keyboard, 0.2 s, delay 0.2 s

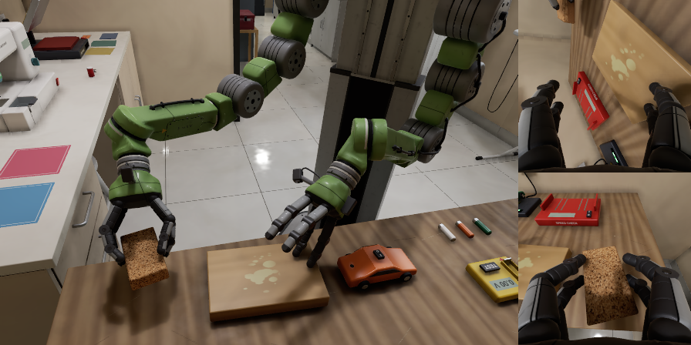R -194 462 387, 23 56 -80, -96 -1 -28, 52, tips 18 -34 147, 18 34 146, -18 38 147, -18 -37 147. L 79 458 401, -56 60 -57, 42 80 43, 126, tips 18 73 147, 18 -74 147, -18 -74 147, -18 73 147. Camera 559, 2 58 81, 100 -3 0

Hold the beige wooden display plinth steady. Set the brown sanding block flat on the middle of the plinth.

R> d49 r1 w2 q8 middle 0 -1 0 ring 0 1 0 L> ring 0 0 -1
